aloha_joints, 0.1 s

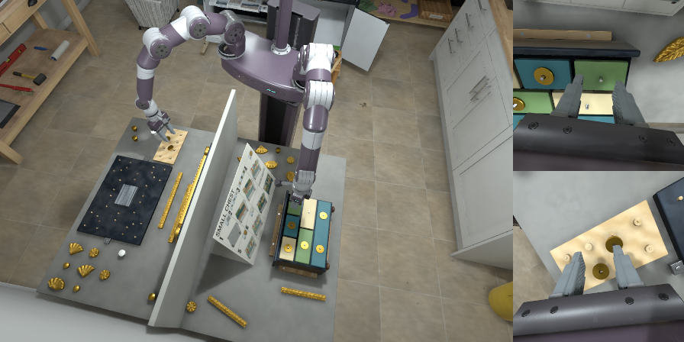R joints 30 66 24 68 29 36 35, 436 -333 83, -2 33 -94, 100 0 -2, 43. L joints 25 49 32 72 0 27 74, 458 372 152, 0 0 -100, -99 -15 0, 44. Torso joints 930. Base. Camera 971 443 1255, -44 -22 -87, -50 86 3
[0.433, 0.847, 0.555, 1.261, -0.001, 0.479, 1.292, 0.47, 0.523, 1.148, 0.422, 1.194, 0.499, 0.622, 0.610, 0.45, 0.930, 0.000, 0.000, 0.000]

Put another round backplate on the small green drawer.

[0.436, 0.848, 0.556, 1.261, 0.003, 0.479, 1.285, 0.47, 0.523, 1.340, 0.325, 1.007, 0.483, 0.731, 0.685, 0.45, 0.930, 0.000, 0.000, 0.000]
